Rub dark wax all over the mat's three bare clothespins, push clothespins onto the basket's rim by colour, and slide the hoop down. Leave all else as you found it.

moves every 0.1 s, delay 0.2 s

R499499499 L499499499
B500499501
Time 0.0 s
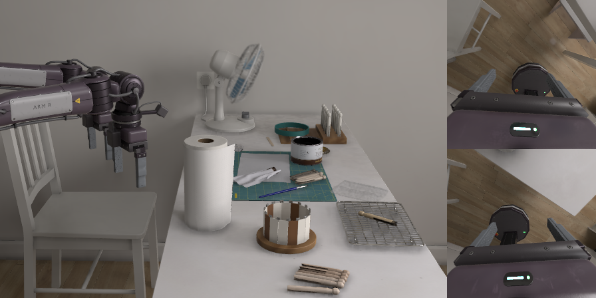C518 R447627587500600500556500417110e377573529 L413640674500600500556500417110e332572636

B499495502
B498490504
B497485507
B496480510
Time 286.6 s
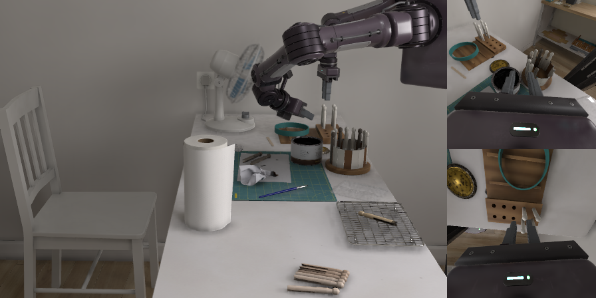C518 R605636834500600500483500599021e671537815 L573627734570548553561500421026e553554632

hold
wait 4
R501499498 L501500499
hold
hold
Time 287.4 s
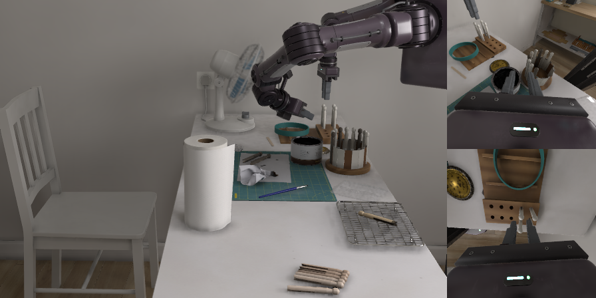C518 R605636836500600500486500599021e671538815 L573627734570548553561500421026e553554632

L500499499
hold
R501500499500501500500 L500500499499500501500
R501506499500504500500e493502498 L498502502497500503500
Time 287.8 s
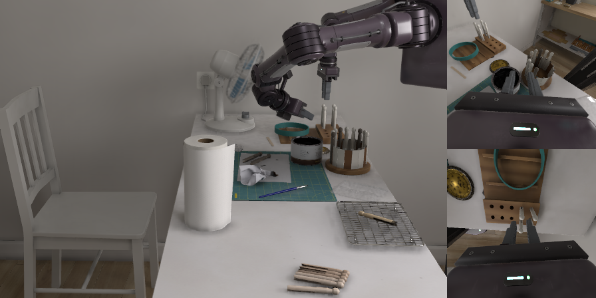C518 R605636835500600500486500599021e671538815 L573627734570548553561500421026e553554632

R501514499500506500500 L494505506494499505500
R500522500500506500500 L485511511489498510500
R501529501500505500500 L477516515483497516500
R501536500 L471519520479496521500
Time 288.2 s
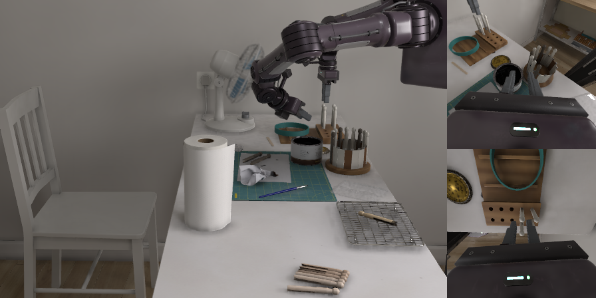C518 R605641835500600500492500600021e670539815 L570629735566556550562498421026e553553634

R501541499 L467520522477495523500
R501537500 L466520522477495525500
R501530500 L465519521477494525500e507485572
R502520499 L467517519479494524500
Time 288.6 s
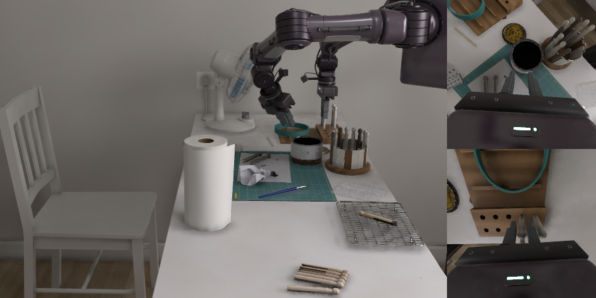C518 R605657836500600500495500600021e666548813 L556638745541586531568494427026e549547653

R502511498 L471513517482495522500
R501503499 L479509511488496517500
R502502498500500500479 L487506506492497511500
L494504502
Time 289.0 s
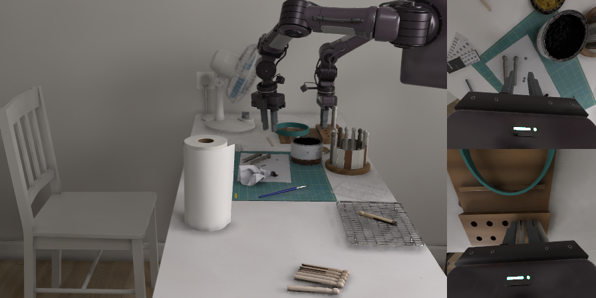C518 R604665836499600500495500600021e664554812 L543645753507600505575498434026e555543682

hold
L500500499500500501500
L500499499
hold
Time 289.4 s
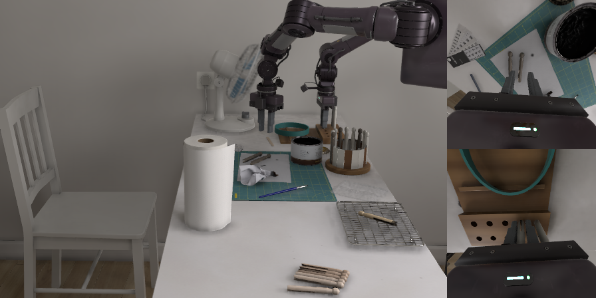C518 R604665836499600500495500600013e664554812 L540647755500600500576500435026e559544690

R502501498
R502494498
R502483498e499489501
R501466499
R501455498
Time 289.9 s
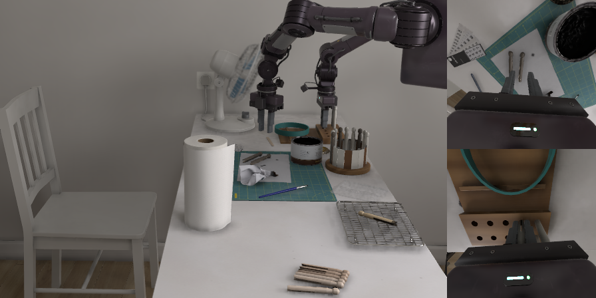C518 R605665836499600500495500600012e664553812 L540647755499600500576500435026e559544690

R501450498
R501450497500499499500
R500458492500496499500e502478499
R499469485500493499500e500482498
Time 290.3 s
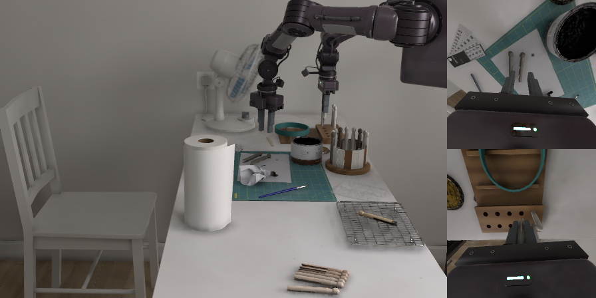C518 R605647836499600500495500600012e669543815 L540646755500600500576500435026e559543690

R498482473500486500500e499488498
R498491460499480500500
R498497452500475500500
R496499447500472500500
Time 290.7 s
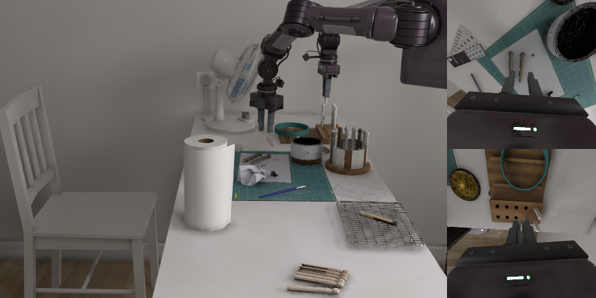C518 R604633829500600500483500598012e672534815 L540646755500600500576500435026e559544690

R496499445500471500500
R496499445500471500500
R496500445500471500500e480494492
R497500445500471500500e476492489
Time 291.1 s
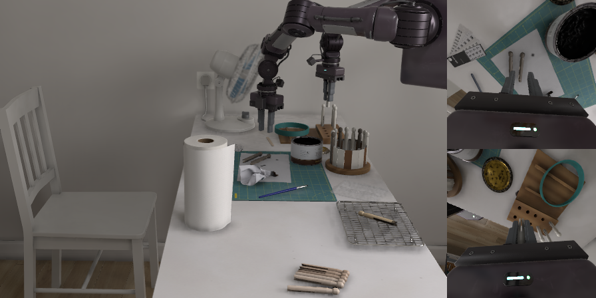C518 R603632807500600500444500583012e670532814 L540646755500600500576500435026e559544690

R497499445500471500500
R497499446500471500500
R496499446499472500500
R496499445499472500500
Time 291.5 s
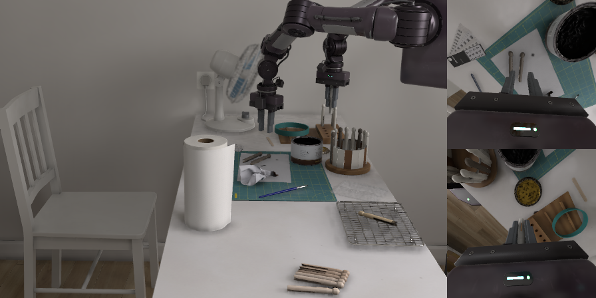C518 R601632783500600501414499550012e661529810 L540647755500600500576500435026e559544690

R497500446500471500500
R497499446500471500500e468496474
R496499446500472500500e467496469
R496499447500472500500e470498469
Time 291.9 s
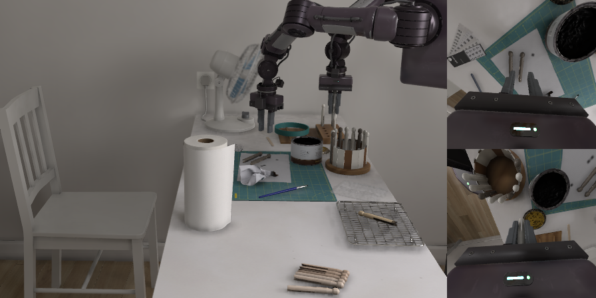C518 R599632762500600500401500514012e649528802 L540647755500600500576500435026e559544690

R497499452500475500500e475499472
R498499461500479500500e480499474
R499500473499485500500
R500500484499492501500
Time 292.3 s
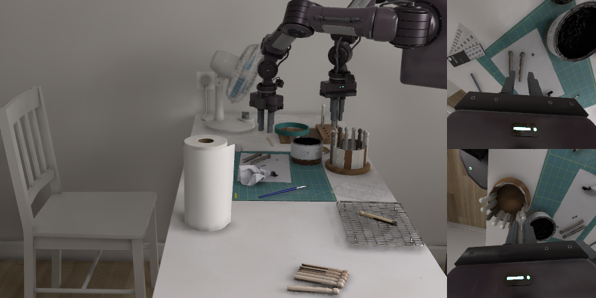C518 R597632736500600500406500466012e635527788 L540646754500600500576500435026e559544690

R501499493500497501500
R502499499500499500500
hold
hold
